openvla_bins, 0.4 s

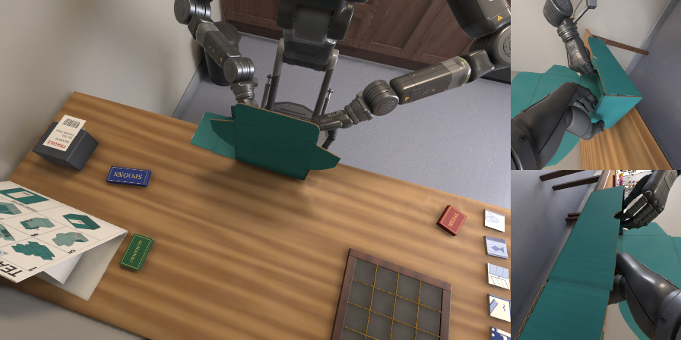R -24 -87 848, -36 85 40, 85 47 -24, 0, tips 8 40 122, 17 52 124, 7 45 62, -10 43 56, -22 42 51. L 176 -67 800, -26 82 50, 95 31 -1, 26, tips 14 -27 124, 21 -70 124, 4 -67 125, -12 -68 122, -28 -70 109. Base. Camera 1590, 1 -41 -91

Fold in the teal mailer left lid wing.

128 128 128 128 128 128 0 128 128 128 128 128 128 128 128 128 128 128 128 128 128 128 140 118 101 161 88 113 58 128 126 129 128 131 128 128 130 129 128 130 128 128 130 128 128 128 128
